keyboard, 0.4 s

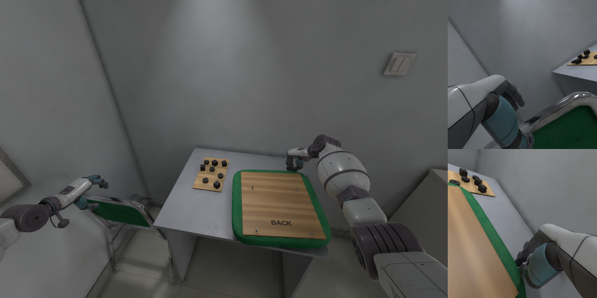R 365 673 751, 0 100 0, -45 0 89, 0, tips 18 54 148, 33 66 156, 4 66 155. L -539 633 543, 10 87 49, -16 50 -85, 63, tips 21 -16 153, 29 -99 154, 6 -100 155. Base. Head 0 35. Camera 1462, 0 58 81, 100 0 0

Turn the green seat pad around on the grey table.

R> d10 r43 s2 thumb 5 32 -14 index -3 -23 -12 middle 2 -12 -7
